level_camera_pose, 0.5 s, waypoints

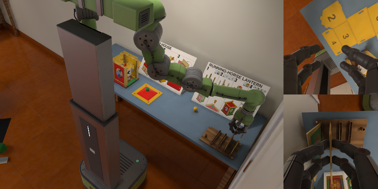R 560 977 796, -3 100 2, -77 -4 64, 0, tips 19 -7 145, 18 7 146, -18 7 146, -18 -7 146. L -344 877 1552, 0 100 0, 95 0 32, 39, tips 18 28 146, 18 -27 147, -18 -27 147, -18 27 147. Base. Camera 1160, 3 68 74, 100 -4 0
R640744449497600502423496564000t500500500i500500500m500500500r500500500 L414719638500600500595500532039t500500500i500500500m500500500r500500500 B500500500

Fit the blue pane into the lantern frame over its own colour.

R640733449t500521488i500470481m500470481r500530481
